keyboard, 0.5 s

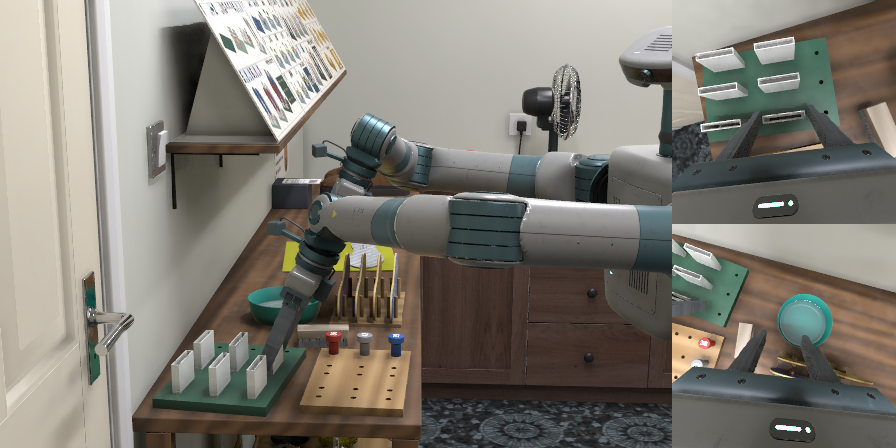R -40 498 1893, -42 91 -1, -2 0 100, 64. L -109 591 1630, -41 91 8, 20 1 98, 86. Base. Camera 1446, 0 22 98, 100 1 0

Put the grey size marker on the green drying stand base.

L> d25 r43 w10 i1 q1 j2
